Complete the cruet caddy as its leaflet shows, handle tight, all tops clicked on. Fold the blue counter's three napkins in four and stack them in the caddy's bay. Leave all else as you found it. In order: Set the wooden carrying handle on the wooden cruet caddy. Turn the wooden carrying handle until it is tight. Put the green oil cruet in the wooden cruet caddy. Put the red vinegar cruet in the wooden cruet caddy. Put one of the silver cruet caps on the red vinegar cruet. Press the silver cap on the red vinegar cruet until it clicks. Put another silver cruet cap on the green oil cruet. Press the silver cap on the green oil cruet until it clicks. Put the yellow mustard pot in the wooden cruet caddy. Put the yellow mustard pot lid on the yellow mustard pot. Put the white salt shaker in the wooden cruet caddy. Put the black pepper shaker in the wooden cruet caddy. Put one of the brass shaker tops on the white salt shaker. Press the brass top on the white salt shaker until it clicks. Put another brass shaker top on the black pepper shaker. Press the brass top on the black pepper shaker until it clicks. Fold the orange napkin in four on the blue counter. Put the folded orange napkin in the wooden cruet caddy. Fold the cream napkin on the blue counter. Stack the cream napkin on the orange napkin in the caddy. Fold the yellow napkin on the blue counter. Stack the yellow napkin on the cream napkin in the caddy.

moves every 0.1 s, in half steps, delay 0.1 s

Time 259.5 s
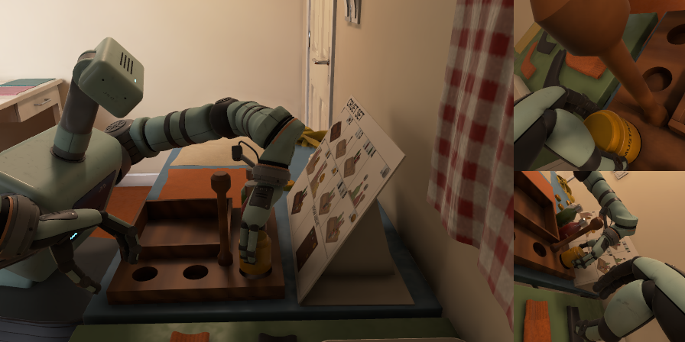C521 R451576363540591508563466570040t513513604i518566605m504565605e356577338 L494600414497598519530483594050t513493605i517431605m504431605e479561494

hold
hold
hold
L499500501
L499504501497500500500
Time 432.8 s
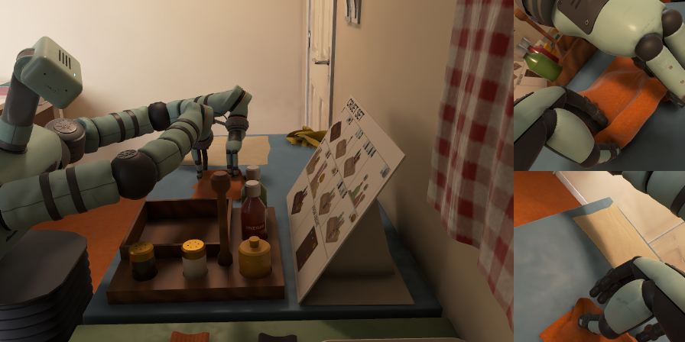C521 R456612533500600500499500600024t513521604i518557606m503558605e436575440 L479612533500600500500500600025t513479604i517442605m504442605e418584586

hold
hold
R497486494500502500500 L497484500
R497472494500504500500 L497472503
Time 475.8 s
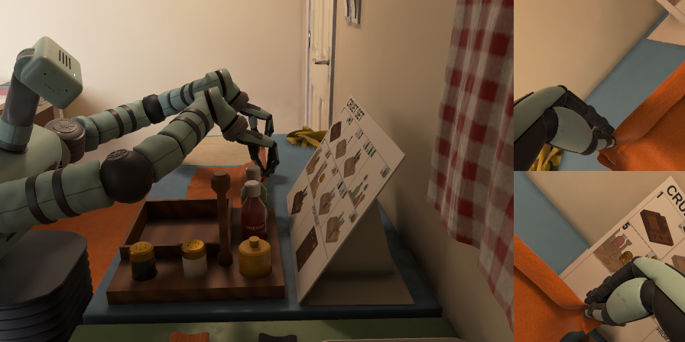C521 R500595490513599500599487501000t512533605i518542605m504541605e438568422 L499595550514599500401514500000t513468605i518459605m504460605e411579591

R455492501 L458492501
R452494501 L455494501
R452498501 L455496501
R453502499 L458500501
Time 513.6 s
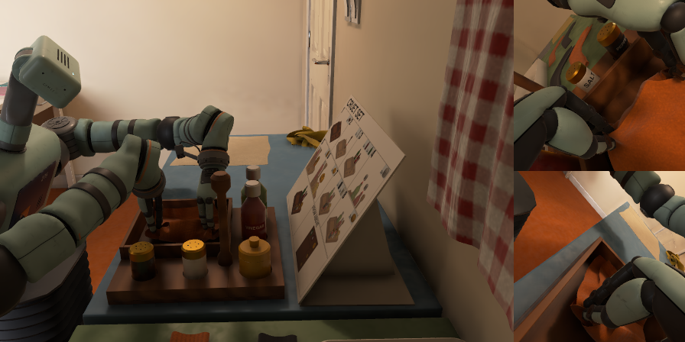C521 R443606444500600500499500600000t512530605i518538604m504542606e411576358 L470606444500600500500500600000t511470605i518458605m505461606e439582528

R498510479 L498510482
R498508479 L497508480
R498508482 L497506483
R498506487 L497506486
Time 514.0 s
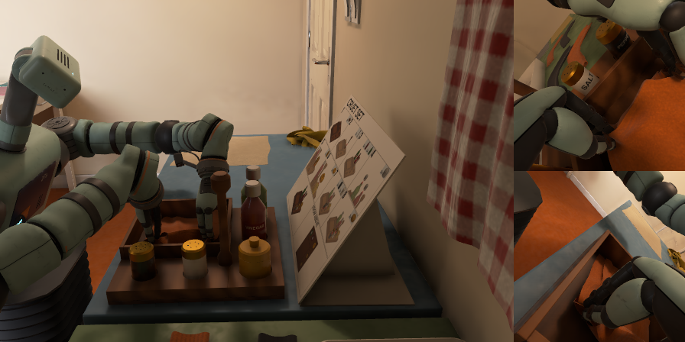C521 R443609439500600500500500600000t512530605i518538604m504542606e407577355 L470609439500600500500500600000t511470605i518458605m505461606e438583524

R497502494
L497498500
hold
R499496501
hold
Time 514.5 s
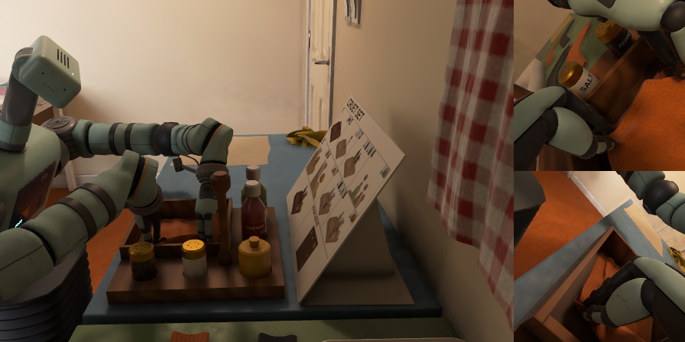C521 R443610438500600500500500600000t512530605i518538604m504542606e406577354 L471610438500600500500500600000t511470605i518458605m505461606e438584523

hold
R499496504 L497496503
L497496506
hold
hold
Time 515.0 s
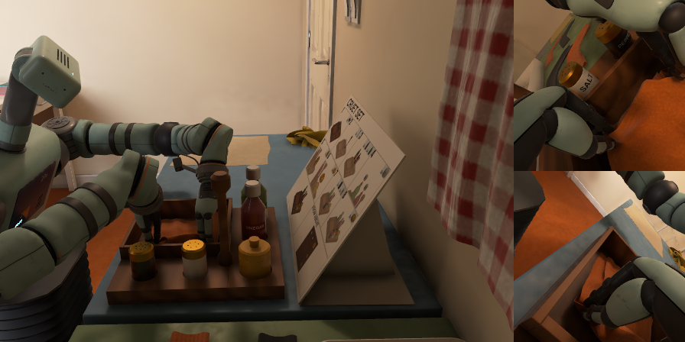C521 R443610438500600500500500600000t512530605i518538604m504542606e406577354 L470610438500600500500500600000t511470605i518458605m505461606e438584523

R497498503
hold
Rt503522491i498490495m500494496 Lt504479492i498512495m499506496
R499496501t502510496i499501499m499503498 Lt502491497i500501499m499496499
Rt501496499i500517502m499513500 Lt502505499i499487500m499485500
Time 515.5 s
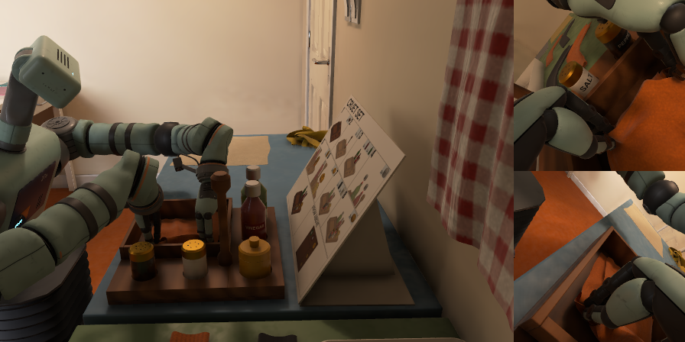C521 R443610438500600500500500600000t512530605i518540605m504543605e407577355 L471610438500600500500500600000t511469605i521461605m503460605e438584523

Rt501490500i500520502m500516500 Lt502511500i497482501m500482500
Rt501487500i500519500m500515500 Lt502514500i498480499m500482499
Rt500491500i500509499m500508500 Li498486498m500490499
Rt500497500i500502499m500502500 Lt500503500i499495500m500497500
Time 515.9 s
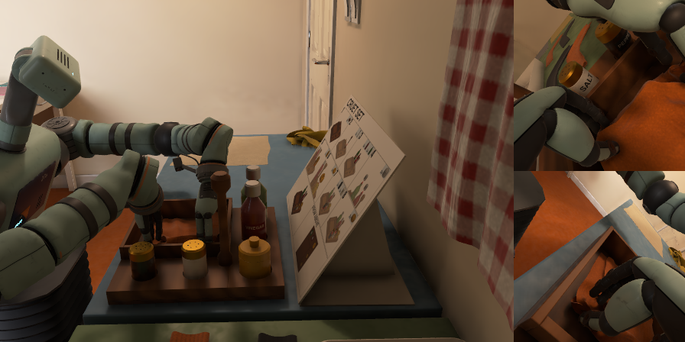C521 R443610438500600500500500600026t513520605i518559605m504559605e407577355 L471610438500600500500500600027t513480604i518441605m504442604e438584523

Li500501500
hold
Li501502500
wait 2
R497484503 L497486503
R497472503 L497474503
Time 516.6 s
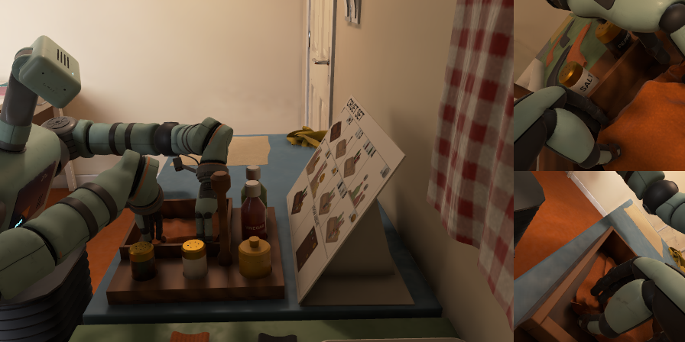C521 R443610438500600500500500600026t513520605i518559605m504558605e407577355 L470610438500600500500500600026t513480604i518441605m503441605e438583523

R497462503 L497462503
R499456501500502500500 L497456506
R500450506500506500500 L497452514500496500500
R503448508500510500500 L497450525500492500500
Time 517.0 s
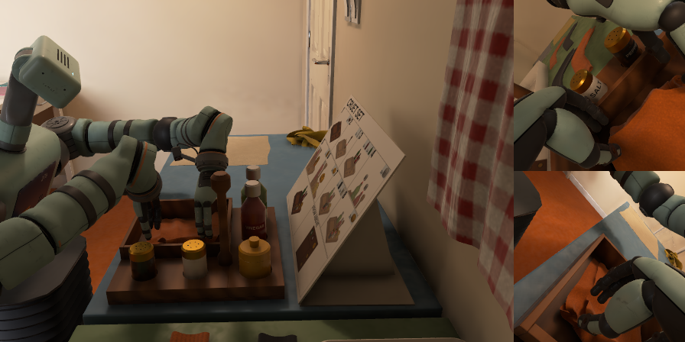C521 R443601438500600500501500600026t513520605i518559605m504558605e407573356 L470602439500600500499500600026t513480604i518441605m503441605e438578523

R506452511500516500500 L493452541500490500500
R506460511500522500500 L494458555500486500500
R506466511500524500500 L495462559500484500500
R509468511500522500500 L494466558500484500500
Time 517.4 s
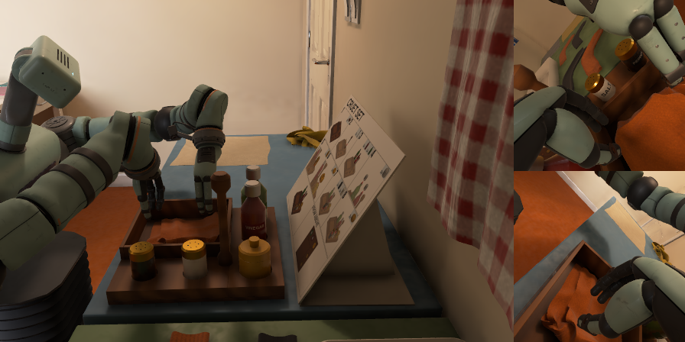C521 R445592440500600500515500599026t513520605i518559605m504558605e408569357 L470592448500600500490500599026t513480604i518441605m503441605e438573534

R507472510500520500500 L494472550500486500500e495482548
R504478510500516500500e506486506 L495476540500490500500
R501484507499512499500 L496482530501494501500
R501486504500508497500 L497488520501496501500
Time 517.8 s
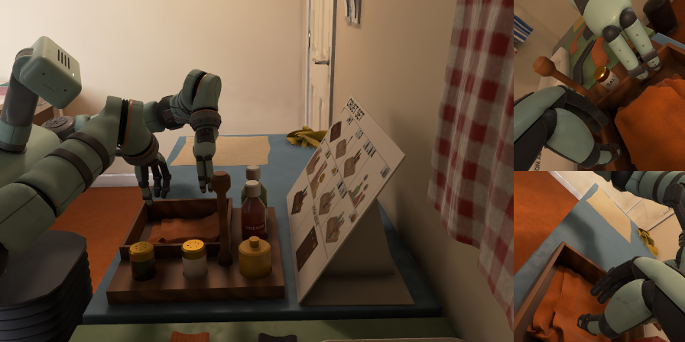C521 R446587442499600500528500596026t513520605i518559605m504558605e409565359 L469587458500600500481500598026t513480604i518441605m503441605e437569543

L497494511
L497496503
hold
hold
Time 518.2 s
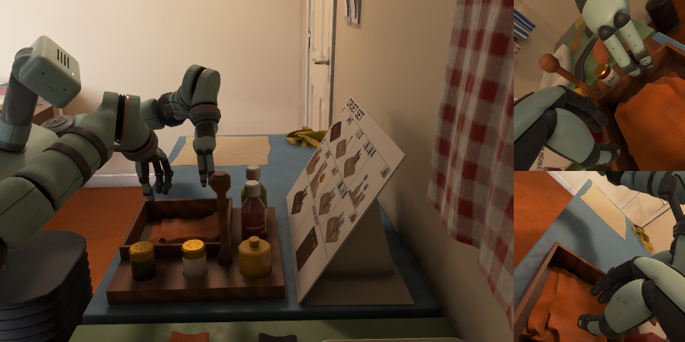C521 R447586442500600500531500595026t513520605i518559605m504558605e409565359 L469586460500600500479500598026t513480604i518441605m503441605e437569544

R494500500500496500500 L497502492500502500500
R493508496500492500500 L498508479500506500500
R491516492500486500500 L501518462499510499500
R490522490500480500500 L502526449499514499500
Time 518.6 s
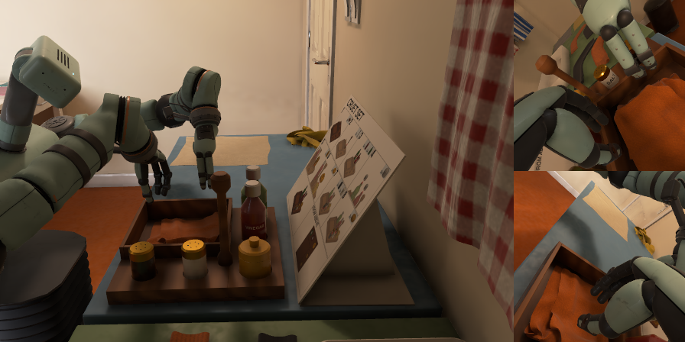C521 R446588442500600500526500596026t513520605i518559605m504558605e408567358 L469588457500600500482500598026t513480604i518441605m503441605e437571539

R487524490500478500500 L502530441500518500500
R487526490500476500500 L502532438500518500500
R487530490499478501500 L501536448499514499500
R489534492499480501500 L500540463499510499500
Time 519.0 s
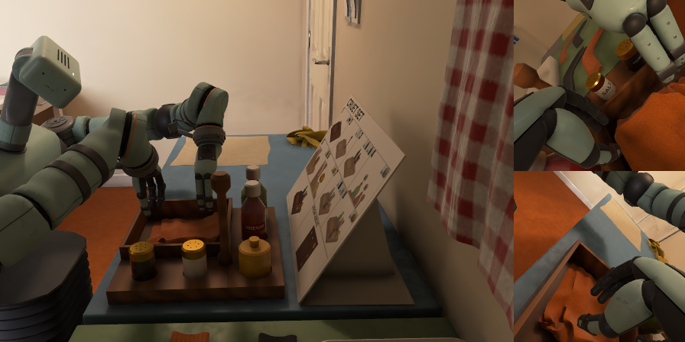C521 R444594439500600501509499600026t513520605i518559605m504558605e407571356 L470596443499600500495500600026t513480604i518441605m503441605e438575526

R490538496500486500500 L498540479499506499500
R493538499499492499500 L498538490499504499500
R497536500 L499534499
R499532501500498500500 L497530503
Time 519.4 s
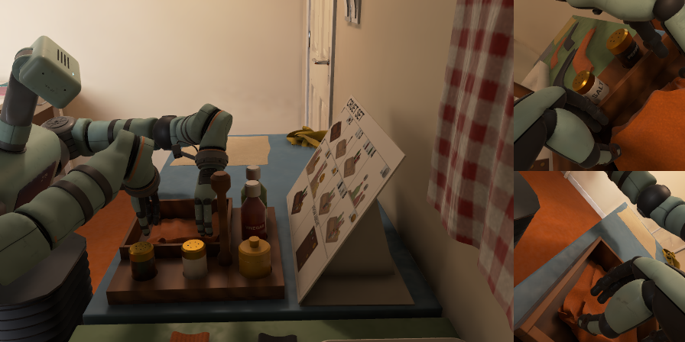C521 R442603438500600500500500600026t513520605i518559605m504558605e406574355 L471605438500600500500500600026t513480604i518441605m503441605e438581523

R499530501 L497524503
R496528501 L497518503
R496522501
R499516501
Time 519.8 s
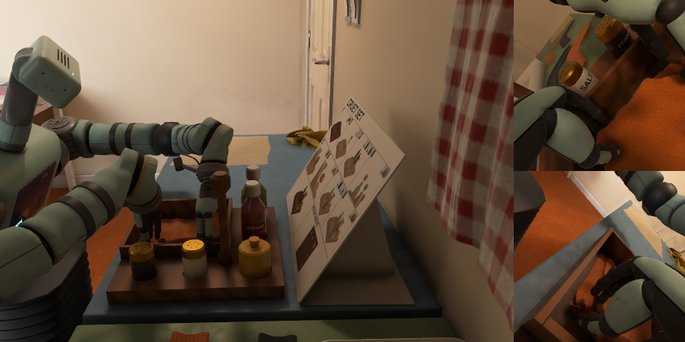C521 R442611438500600500500500600026t513520605i518559605m504558605e406577354 L471611438500600500500500600026t513480604i518441605m503441605e439584524

R499508501
L499498501
hold
hold
Rt500507500i500496500m500495500 Lt500495500i500504500m500505500
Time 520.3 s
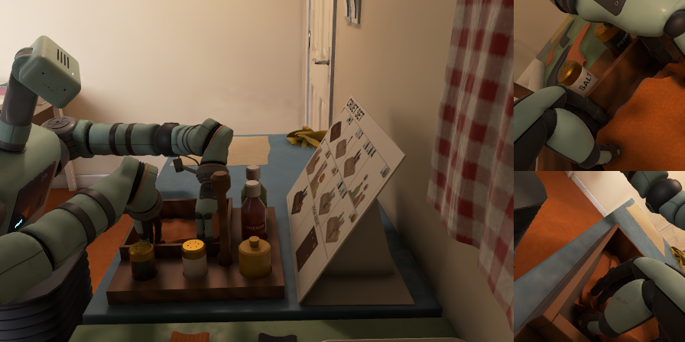C521 R442613438500600500500500600026t513520605i518559605m504558605e406578354 L471611438500600499500501600026t513480604i518441605m504441605e438584524

hold
Ri500496500m500495500 Lm500505500
Rt500505500i500496500m500495500 Lt500496500i500504500m500505500
Rt500505500i500496500m500495500 Lt500496500i500504500m500505500
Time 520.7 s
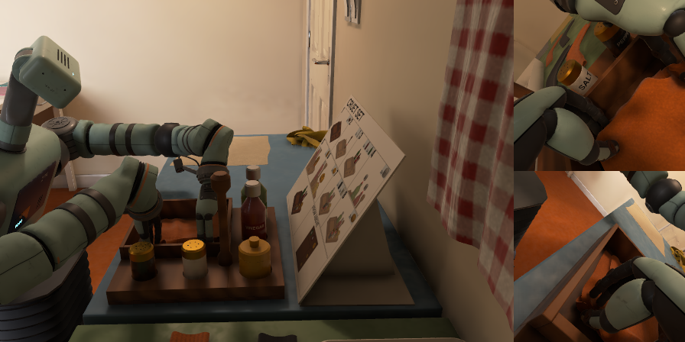C521 R442613438500600500500500600014t513527605i518554605m504553605e406578354 L471611438500600500500500600017t513475604i518446605m504447605e438584524

Rt500505500i500496500m500495500 Lt500496500m500505500
Rt500505500i500495500m500495500 Lt500496500i500504500m500505500
Rt500506500i500495500m500495500 Lt500496500i500504500m500505500
Rt500506500i500495500m500495500 Lt499495500i500504500m500505500
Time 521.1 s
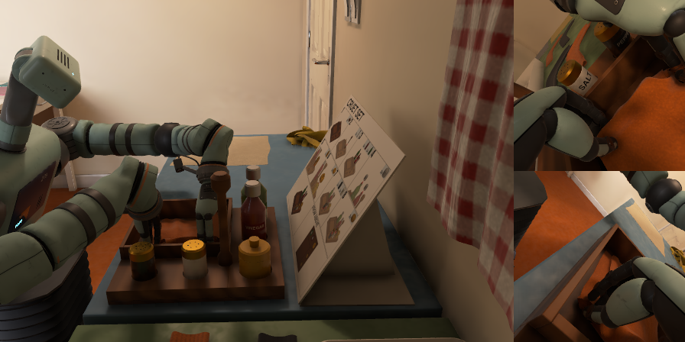C521 R442613438500600500500500600003t513532605i518549605m504547606e406578354 L471611438500600500500500600007t513471605i518450605m504453605e438584524

Rt500506500i500495500m500494500 Lt499495500i500504500m500505500
Rt500508499i500494500m500494500 Lt500495500i500504500m500506500
Ri500494499m500493499 Lt500494499i500505500m500506499
Rt500505498i500492498 Lt500492499i500505500m500507499
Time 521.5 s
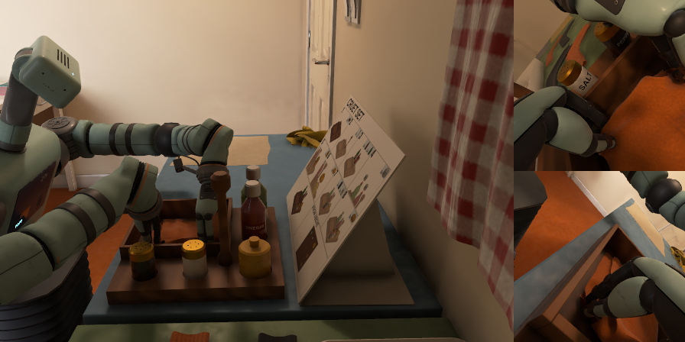C521 R442613438500600500500500600000t513533606i518545606m503544607e406578354 L471611438500600500500500600000t513469605i518454606m503457606e438584524

Rt500512497i499494498m500495497 Lt500492499i500506499
Rt501521493i499490496m501493496 Lt500496499i499507498
Rt502529489i498486494m501491495 Lt501490497i499506498m501505497
Rt503531488i498485493m501490494 Lt501481493i498510496m501508495
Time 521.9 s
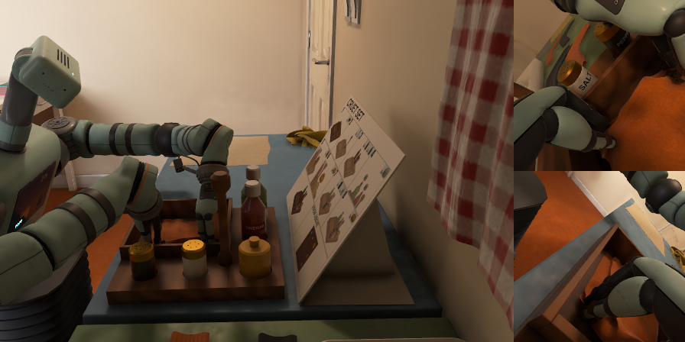C521 R442613438500600500500500600000t513532606i519543606m503543607e406578354 L471611438500600500500500600000t512470606i518457606m503458607e438584524

Lt503474490i498514494m501510495
Rt503526489 Lt503472488i498515493m501511494
Lt503473489
Ri497489495
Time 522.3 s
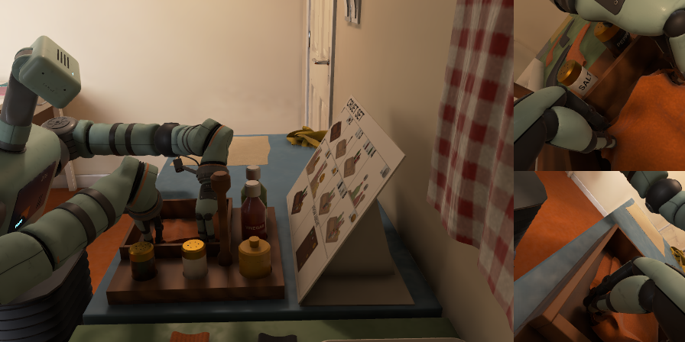C521 R442613438500600500500500600000t512540604i520540605m501544607e406578354 L471611438500600500500500600000t513469606i519457606m503460606e438584524

Lt502473489
hold
hold
Ri500484493
R499492504 L497492503
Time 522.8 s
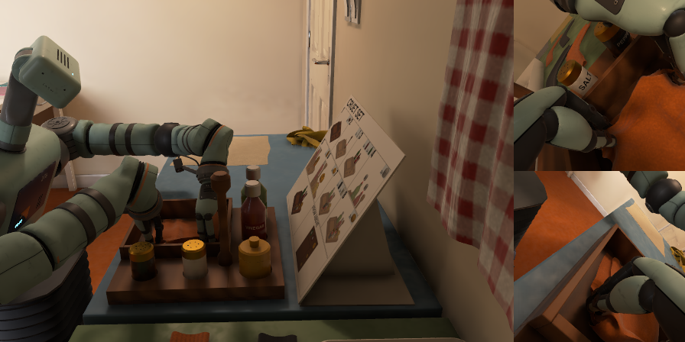C521 R442613438500600500500500600000t511541604i516544606m500544607e406578354 L471611438500600500500500600000t513468606i519457606m503460606e438584524

R499484507 L497484506
R499474510i499485493 L497476509
R499468513 L497472511
R499466513 L497470514
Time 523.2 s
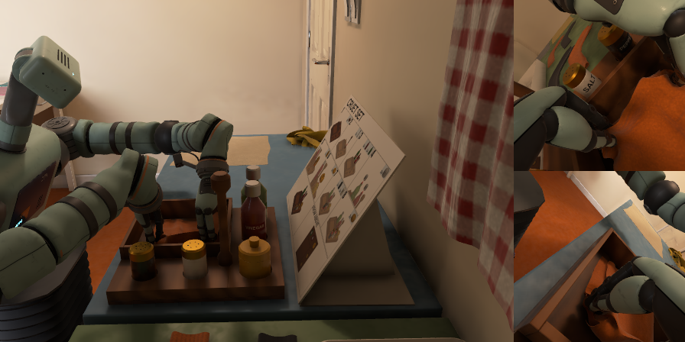C521 R442608439500600500499500600000t511542604i518541605m500545607e407576355 L471607440500600500500500600000t513468606i519457606m503460606e439582525

R499466513 L496470513
R499470510 L496472510
R497476509e507488507 L497476509
R499482507 L499484507
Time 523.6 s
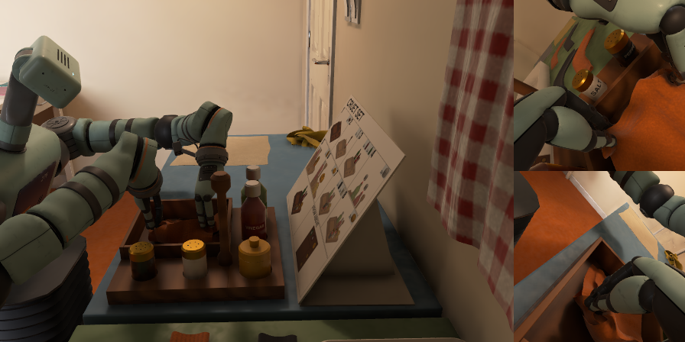C521 R442602441500600500500500600000t511542604i518541605m500545607e409574357 L470601442500600500500500600000t513468606i519457606m503460606e439579526

R499490504 L499492504
hold
hold
hold
hold
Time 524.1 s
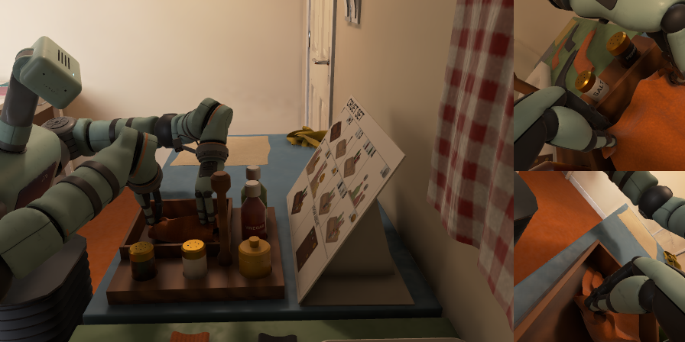C521 R443601442500600500500500600000t511542604i518541605m500545607e409573357 L471601442500600500500500600000t513468606i519457606m503460606e439579526

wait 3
R497488506 L497486506
R497476511 L497474511
R499462518 L497464517
R499454521 L496454521
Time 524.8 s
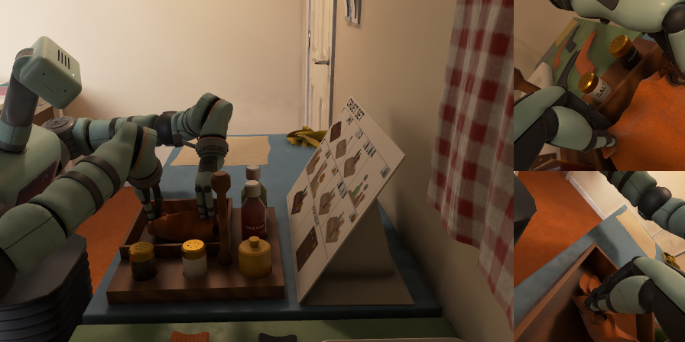C521 R443597444500600500500500600000t511542604i518541605m500545607e411571359 L471596444500600500500500600000t513468606i519457606m503460606e438576527

R497450523 L497450525
R497450523 L499450524
R496450524 L497450523
R499450524 L497450525
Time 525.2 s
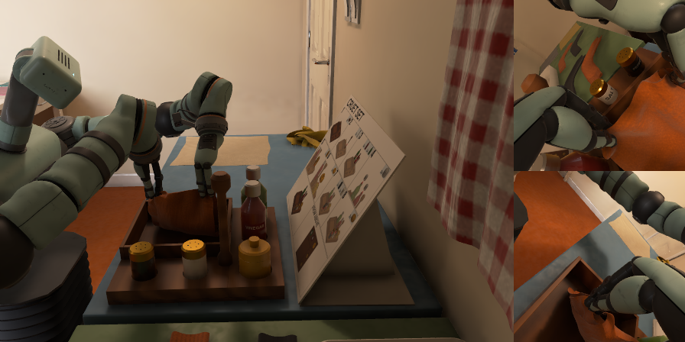C521 R442586448500600500500500600000t511542604i518541605m500545607e415567364 L471586449500600499500501600000t513468606i519457606m503460606e438570529

R499452527 L498452528
R498454531 L498454531
R498456537 L498456537
R498460542 L498460542
